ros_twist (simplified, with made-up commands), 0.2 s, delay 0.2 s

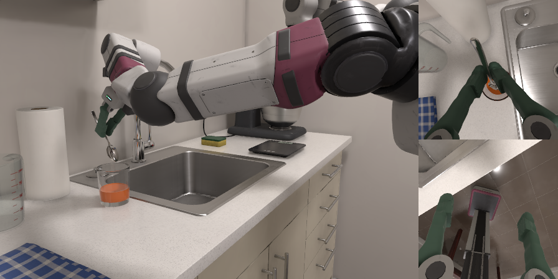R 523 71 278, 0 0 -100, 0 -100 0, 100. L 542 561 184, 39 46 -80, 77 -64 0, 5. Camera -332 486 335, 96 -21 -20, -21 -98 0

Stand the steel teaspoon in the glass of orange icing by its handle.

right_twist: {linear: {x: 0.000, y: 0.000, z: 0.000}, angular: {x: 0.00, y: 0.00, z: 0.00}}
right_gripper: {position: 0.100}
left_twist: {linear: {x: -0.012, y: -0.005, z: -0.031}, angular: {x: 0.00, y: 0.00, z: 0.00}}
left_gripper: {position: 0.000}
